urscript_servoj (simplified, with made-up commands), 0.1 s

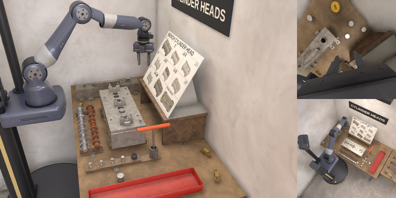R joints -8 50 51 0 80 -55, 638 81 192, -1 0 -100, 89 -45 -1, 44. Torso joints 545. Base. Camera 290 -1362 793, 22 84 -49, 97 -26 -1
servoj([-0.1389, 0.8802, 0.8829, -0.0027, 1.3915, -0.9655])
rq_move(152)
set_torso([0.545])
set_base([0.000, 0.000, 0.0000])

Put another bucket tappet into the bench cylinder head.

servoj([-0.1647, 0.9718, 0.8146, -0.0019, 1.3601, -0.9107])
set_base([0.000, 0.000, -0.0001])
